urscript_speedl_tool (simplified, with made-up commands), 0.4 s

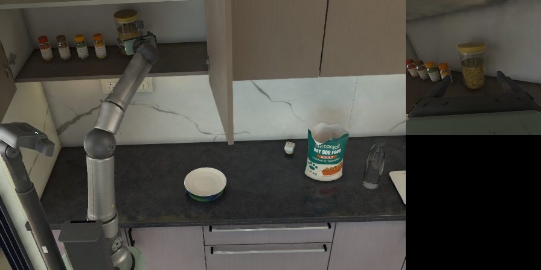R -309 772 1632, -34 15 93, 94 -2 34, 110. Camera 1452, -3 61 79, 100 5 0

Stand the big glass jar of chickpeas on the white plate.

speedl(in_tool([0.009, -0.002, 0.042, 0.02, 0.00, 0.01]), a=5)
rq_move(1)
